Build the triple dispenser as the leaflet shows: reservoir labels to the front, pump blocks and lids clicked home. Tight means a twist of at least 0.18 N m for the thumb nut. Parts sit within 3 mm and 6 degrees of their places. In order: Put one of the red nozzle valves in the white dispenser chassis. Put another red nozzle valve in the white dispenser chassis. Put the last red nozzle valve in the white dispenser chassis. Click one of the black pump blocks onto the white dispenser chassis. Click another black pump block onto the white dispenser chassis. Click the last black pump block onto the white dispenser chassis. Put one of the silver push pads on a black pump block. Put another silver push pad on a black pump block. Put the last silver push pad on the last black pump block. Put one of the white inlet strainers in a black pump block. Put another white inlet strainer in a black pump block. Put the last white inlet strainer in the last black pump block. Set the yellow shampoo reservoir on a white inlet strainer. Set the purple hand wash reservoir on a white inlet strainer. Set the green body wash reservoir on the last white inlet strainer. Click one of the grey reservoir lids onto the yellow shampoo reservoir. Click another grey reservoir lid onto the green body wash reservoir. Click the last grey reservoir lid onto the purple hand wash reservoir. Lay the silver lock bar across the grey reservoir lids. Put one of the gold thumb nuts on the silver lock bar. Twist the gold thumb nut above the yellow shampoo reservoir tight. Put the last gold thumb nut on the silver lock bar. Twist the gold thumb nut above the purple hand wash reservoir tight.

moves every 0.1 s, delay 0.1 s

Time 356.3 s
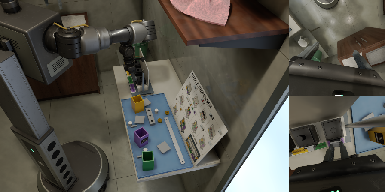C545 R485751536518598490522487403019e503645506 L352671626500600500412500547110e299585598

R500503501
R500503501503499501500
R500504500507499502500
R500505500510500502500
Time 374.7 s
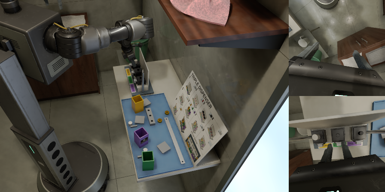C545 R485738559525596510534501406029e500643510 L353671625500600500412500547110e299585598

R498497445500510499500e513487484
R499498445499511499500e513490484
R500499444499511499500e512491485
R500499443499511499500e511494485
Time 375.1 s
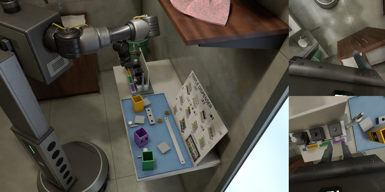C545 R484737533528596506519501402029e506638503 L352671626500600500412500547110e299585598

R499499443499510499500e509499485
R499500444499510499500e510504483
R499501444500511499500e506501488
R499503444500511499503e503500493
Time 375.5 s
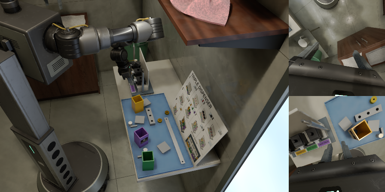C545 R483736510530595502504501400029e510637496 L352671626500600500412500547110e299585598

R499504445499510499500
R499507445499510499500
R499510445499511499500
R500514446499511499500
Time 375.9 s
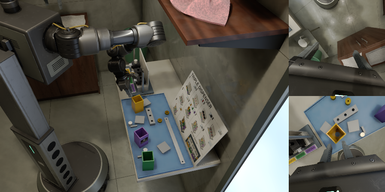C545 R483739487532595497489501401032e512640491 L352671626500600500412500547110e299586598

R500520449499510498500
R499526452499509498500
R498532459500507499500
R499534467500506500500
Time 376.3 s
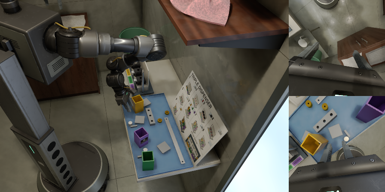C545 R482748466533594492475500403032e513652482 L352671626500600500412500547110e299585598

R500532477e503521446
R500528486500502500500e501519450
R500519494e499512465
R500511499e499506479
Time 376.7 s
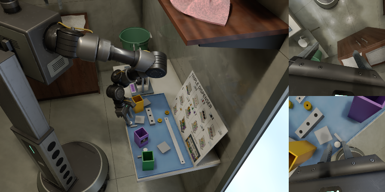C545 R482760458533594490470500404032e514662462 L353671625500600500412500547110e299585598

R499505502e500503487
R499502502e500502490
hold
hold
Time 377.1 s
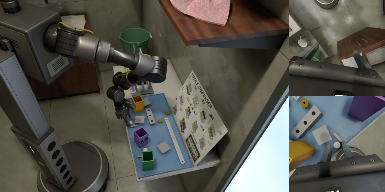C545 R482763458533594490470500405032e514664456 L352671626500600500412500547110e299585598

hold
hold
R499505500
R499510501e497507494
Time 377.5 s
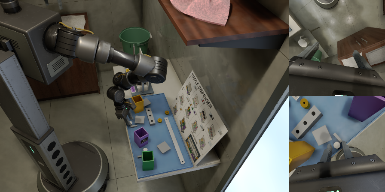C545 R482763457533594490470500405032e514664455 L353671625500600500412500547110e299585598

R499510500e497507491
R499506499e498505491
R499504500e499502494
R500504500
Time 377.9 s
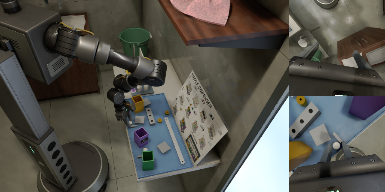C545 R482767457533594490470500405032e513666452 L352671626500600500412500547110e299585598

R500502500
hold
hold
R500500500500500500479
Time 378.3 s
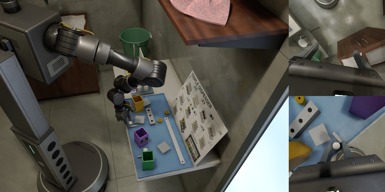C545 R482768457533594490470500405032e513666451 L352671626500600500412500547110e299585598

hold
hold
hold
R500499500
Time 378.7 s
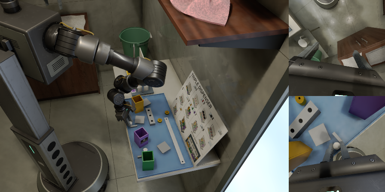C545 R482768457533594490470500405022e513666451 L352671626500600500412500547110e299585598

R500493500
R498486501
R490476506500499500500e497504533
R483470514500498500500e489505574
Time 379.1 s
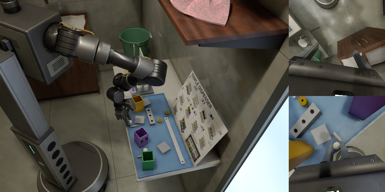C545 R481764458532594490470500405021e513666452 L353671625500600500412500547110e299585598

R483468526500496500500e476495613
R487471536499495498500e466485622
R492474544498493498500e463472602
R494477549498492498500e472464571
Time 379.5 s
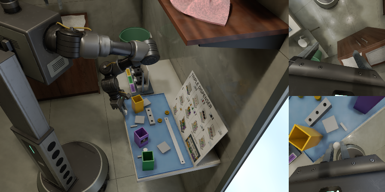C545 R475753467532595493475501403021e506664489 L353671625500600500412500547110e299586598

R498482550499492499500e487462540
R501486551500492500500e498465518
R504489552501492501500e503467507
R505490555501491501500e504470503
